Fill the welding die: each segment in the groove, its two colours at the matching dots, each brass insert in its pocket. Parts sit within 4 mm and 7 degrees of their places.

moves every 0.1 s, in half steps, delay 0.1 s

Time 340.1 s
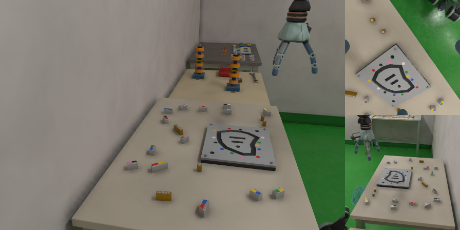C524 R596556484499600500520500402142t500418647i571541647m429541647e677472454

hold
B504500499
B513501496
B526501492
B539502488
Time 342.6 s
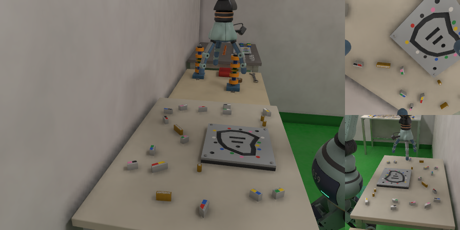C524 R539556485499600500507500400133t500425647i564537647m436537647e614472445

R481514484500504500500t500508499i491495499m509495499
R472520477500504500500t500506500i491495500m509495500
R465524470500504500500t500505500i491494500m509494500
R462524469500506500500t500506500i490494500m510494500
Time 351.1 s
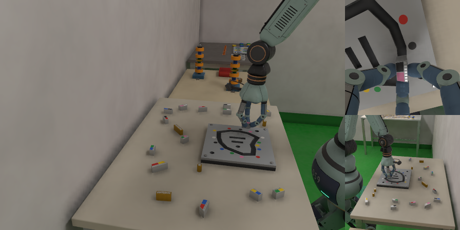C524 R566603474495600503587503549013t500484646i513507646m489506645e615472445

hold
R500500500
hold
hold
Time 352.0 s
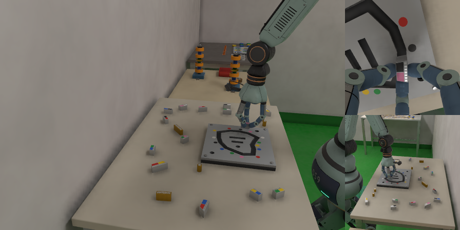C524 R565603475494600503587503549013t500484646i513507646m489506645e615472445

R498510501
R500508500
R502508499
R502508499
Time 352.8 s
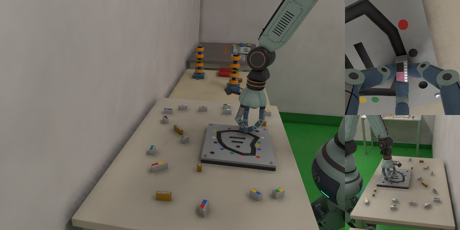C524 R564608475493600504587504549013t500484646i513507646m489506645e611473446

R500508500
R500506500
R500506500
R500506500
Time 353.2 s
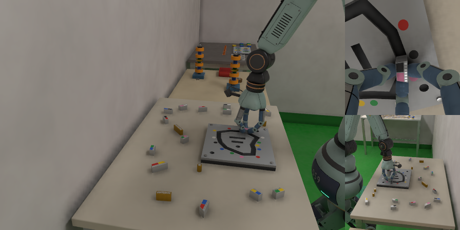C524 R564609475493600504587504549012t500484645i512507645m489506645e610474447

hold
hold
R500502500t500508497i492492495m504497498
Rt500503499i497497498m501499499
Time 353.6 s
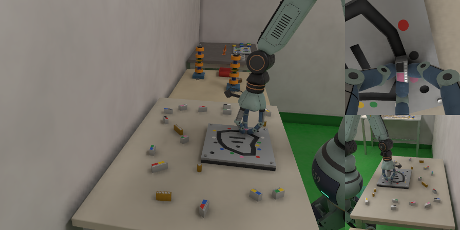C524 R564610475493600504587504549012t500484645i513507645m489506645e609474447

Rt500499500i501501500m499501500
Rt500497500i503502500m497502500
Rt500495500i504502500m496503500
Rt500493501i506503501m493504501
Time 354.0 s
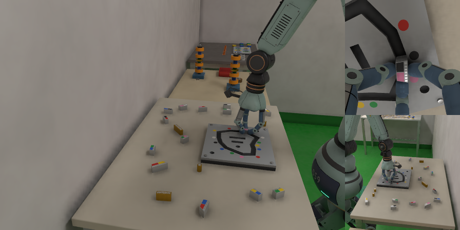C524 R564610475493600504587504549018t500482645i515508645m486508645e609474447

Rt500492501i507504501m494504501
Rt500493501i507504501m494504501
Rt500494501i506504501m495504502
R500498500i505503501m495504502
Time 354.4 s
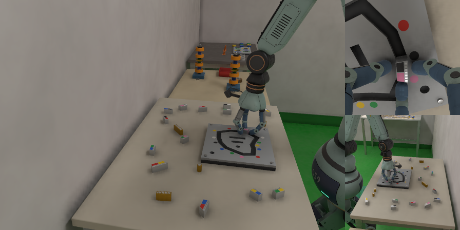C524 R564610475493600504587504549030t500474646i520511646m482509645e609474447

R500492500t500501500i499500500m500502501
R500482500t500507498i492495497m506498498
R496472505500498500500t500509497i489494496m509495496
R485466521499490498500t500510497i488493495m511493495
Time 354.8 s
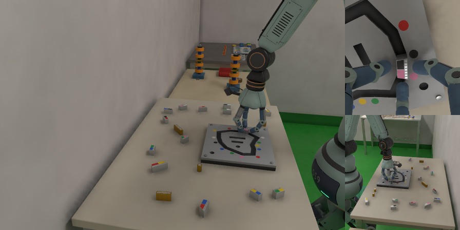C524 R564606475493600504587504549023t500478645i517509644m485509644e612473446

R469466541499482498500t500499501i503502502m495503502
R447476566499472498500t500499501i502501502m497502502
R431488587499464498500t500495503i507504504m492505504
R419496602498458497500
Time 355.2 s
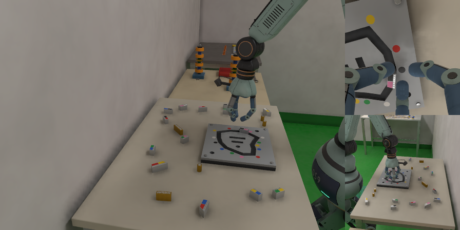C524 R554601488493600502575504565023t500479646i516509645m484509645e607475451

R413498610500454496500t500498501m496502501
R411502611501454497500
R412504613501452497500
R411508614501452497500
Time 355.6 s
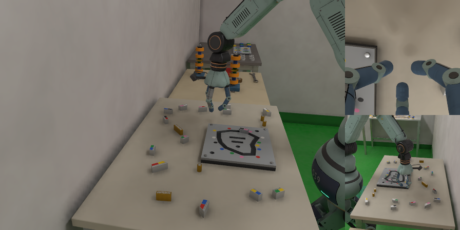C524 R535601512497600499548502588029t500477647i519511647m480511646e591487467

R411512611502454499500
R416516604502456499500
R426516590503462498500
R445512567503472501500
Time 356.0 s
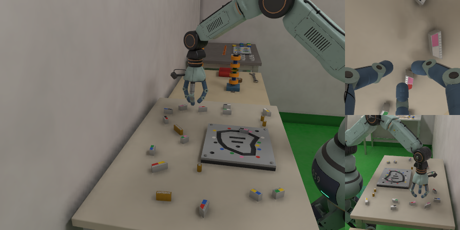C524 R517604534500600499518501598029t500477647i519511647m480511646e578507482

R463510546503480501500
R481504523
hold
R498500501501500502500
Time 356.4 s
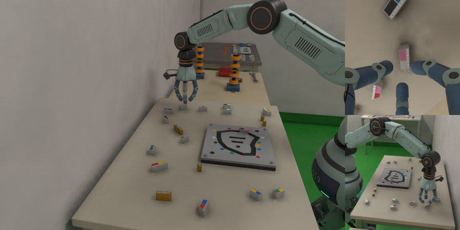C524 R513605541500600500509500600029t500477647i519511647m480511646e575514487

hold
hold
hold
R501506502500496500500
R502514503500492500500
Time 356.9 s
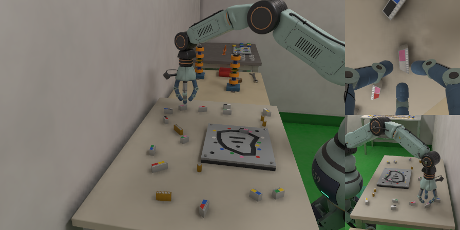C524 R512606541500600500508500600029t500477647i519511647m480511646e575514487

R500524504500492500500
R500530504500494500500
R501526502
R500520500t500505500i496498500m504498500
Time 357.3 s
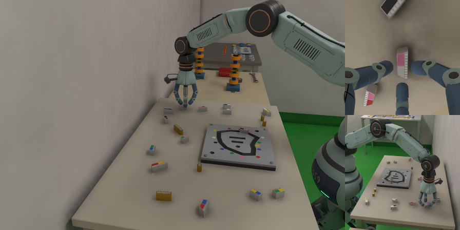C524 R513611542500600500504500600029t500477647i519511647m480511646e574517488

hold
Rt500505500i496497500m504498500
Rt500505500i495497500m504498500
Rt500504500m504498500
